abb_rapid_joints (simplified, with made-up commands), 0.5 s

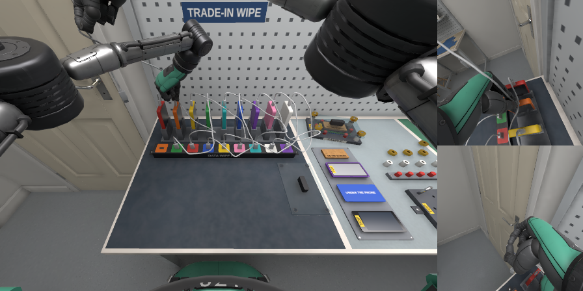R joints 112 -8 -81 51 108 -51 34, 509 280 404, -24 53 -81, 81 57 13, 0, tips 18 39 107, 19 52 108, 6 44 64, -10 42 57, -22 41 52. L joints 101 13 -98 58 68 -109 145, 618 157 185, 24 0 -97, 18 -98 4, 0, tips 15 -38 126, 17 -49 125, 7 -44 68, -10 -42 60, -21 -41 54. Torso joints 286. Base. Head 0 43. Camera 114 -1 489, 67 0 -74, 0 -100 0
T_ROB_R: MoveAbsJ [112.1,-7.7,-81.5,50.7,108.4,-50.8,34.1], v10, fine, tool0;
T_ROB_R: g_MoveTo 0.0;
T_ROB_R: Set_thumb [17.6,39.3,106.6];
T_ROB_R: Set_index [19.4,52.3,108.0];
T_ROB_R: Set_middle [6.1,44.2,64.3];
T_ROB_R: Set_ring [-10.5,41.9,57.4];
T_ROB_R: Set_little [-21.6,40.9,52.2];
T_ROB_L: MoveAbsJ [100.8,13.1,-98.1,57.7,68.1,-108.7,144.8], v10, fine, tool0;
T_ROB_L: g_MoveTo 0.0;
T_ROB_L: Set_thumb [14.6,-38.4,126.3];
T_ROB_L: Set_index [16.9,-49.4,124.9];
T_ROB_L: Set_middle [6.5,-44.1,68.1];
T_ROB_L: Set_ring [-9.8,-41.6,59.8];
T_ROB_L: Set_little [-21.3,-40.6,54.4];
Set_torso [286.0];
Set_base [0.0,0.0,0.0];
Set_head [0.0,43.3];

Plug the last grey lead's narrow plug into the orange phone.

T_ROB_R: MoveAbsJ [112.3,-7.6,-81.5,50.8,108.4,-50.8,34.3], v10, fine, tool0;
T_ROB_R: Set_thumb [18.4,43.5,104.8];
T_ROB_R: Set_index [19.1,48.7,106.5];
T_ROB_R: Set_middle [6.1,44.2,64.2];
T_ROB_R: Set_ring [-10.4,41.7,57.6];
T_ROB_R: Set_little [-21.1,40.5,52.2];
T_ROB_L: MoveAbsJ [101.0,13.1,-97.8,57.9,68.3,-109.6,144.3], v10, fine, tool0;
T_ROB_L: Set_thumb [14.6,-37.6,124.2];
T_ROB_L: Set_index [15.9,-56.5,125.0];
T_ROB_L: Set_middle [6.5,-43.1,72.3];
T_ROB_L: Set_ring [-9.8,-41.7,61.9];
T_ROB_L: Set_little [-20.2,-38.6,57.5];
Set_base [0.0,-0.1,0.0];
